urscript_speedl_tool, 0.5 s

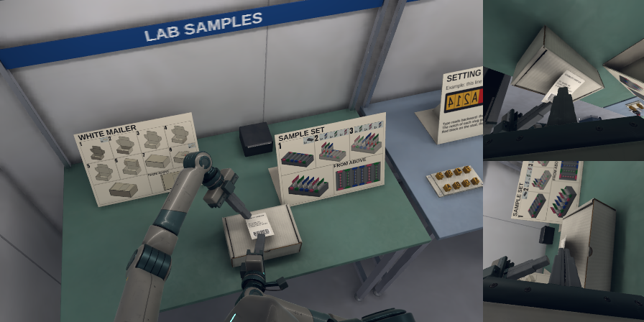R 46 1164 523, 15 39 91, 9 91 -41, 0. L -2 1152 604, 57 77 -29, 45 0 89, 0. Base. Camera 1292, -1 81 58, 100 2 0

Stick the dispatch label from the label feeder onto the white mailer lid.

speedl(in_tool([0.000, 0.021, 0.002, 0.00, 0.00, 0.00]), a=5) # right
rq_move(255) # right
speedl(in_tool([0.011, 0.034, 0.077, 0.01, -0.01, 0.00]), a=5) # left
rq_move(255) # left
set_base([0.000, 0.000, 0.000])
